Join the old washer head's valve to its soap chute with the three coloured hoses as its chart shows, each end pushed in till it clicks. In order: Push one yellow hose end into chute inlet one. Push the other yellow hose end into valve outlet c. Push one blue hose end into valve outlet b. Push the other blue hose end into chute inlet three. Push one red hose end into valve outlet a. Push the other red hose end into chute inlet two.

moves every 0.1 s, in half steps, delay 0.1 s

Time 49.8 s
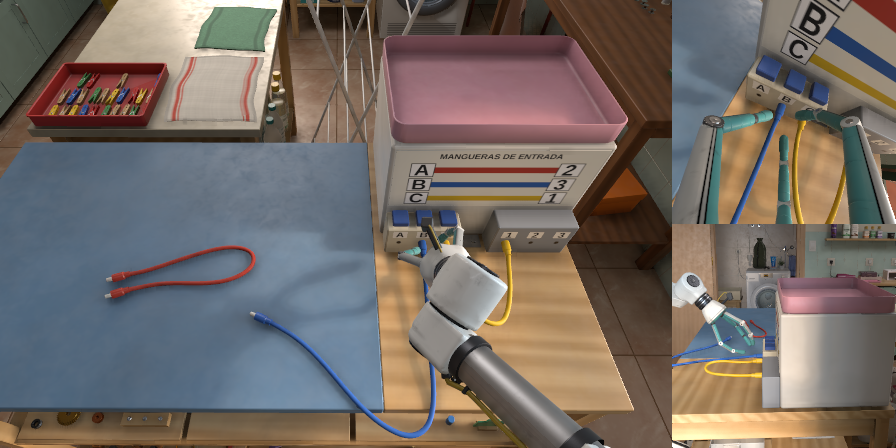C552 R543671367508573568599500488040t500473700i522513699m477513700e560594231

R437462465501486499500
R420462457501472499500
R412466459501460499500
R413474462500454500500
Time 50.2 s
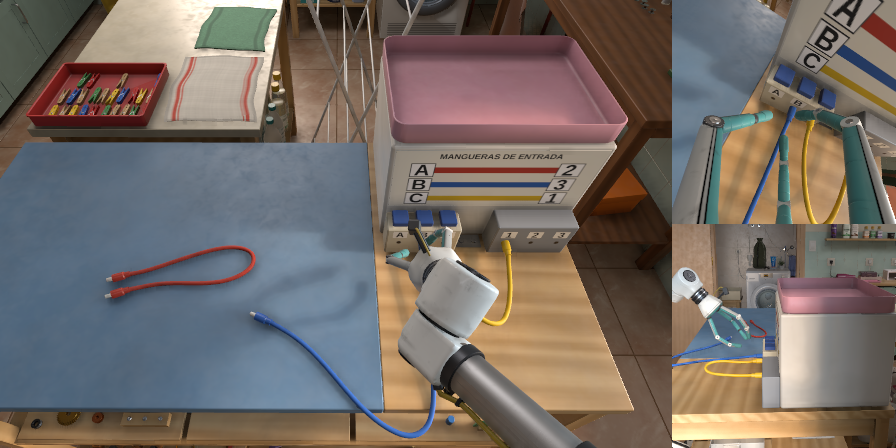C552 R535666362504572569600500495040t500473700i522513699m477513700e559591227

R416482467501452501500
R420486471501452501500e483456489
R424490475501452501500e484456499
R426494477500452500500e486458509
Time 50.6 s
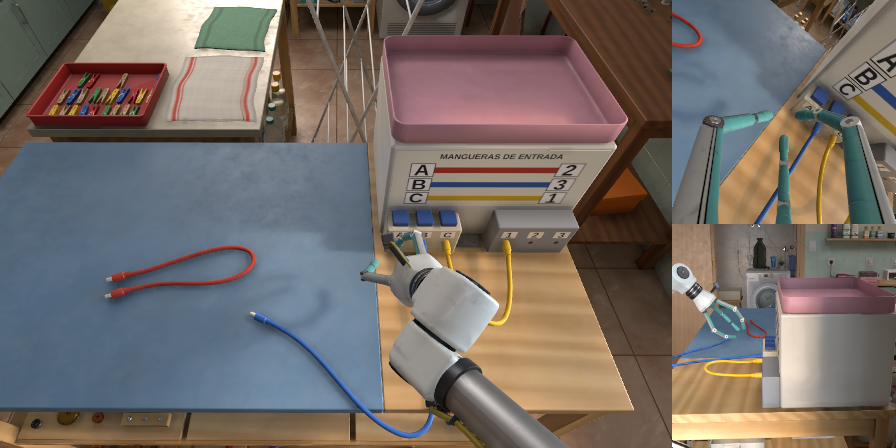C552 R518662356483572567597500525040t500473700i522513699m477513700e555582222

R426496480500452500500e493472516
R427498481500452500500e503500517
R429498482501452501500
R427502481501450501500
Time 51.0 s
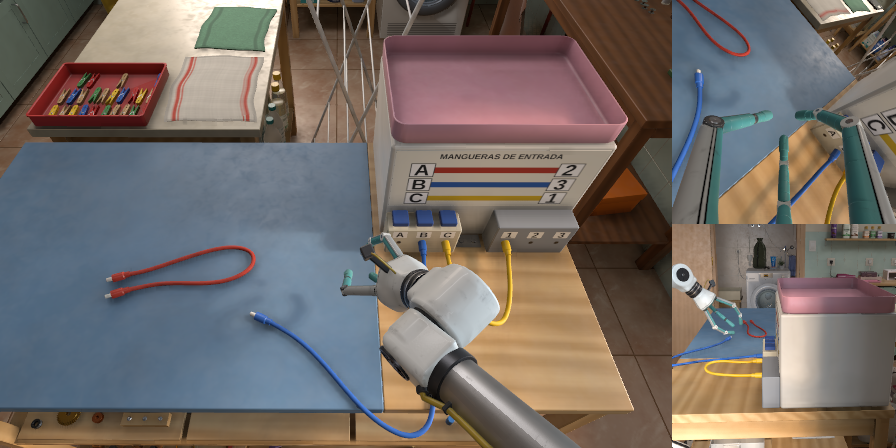C552 R506662353467572561588500547040t500473700i522513699m477513700e554579224

R426502482500450500500
R424504481500450500500
R424508481500450500500
R422512481500452500500
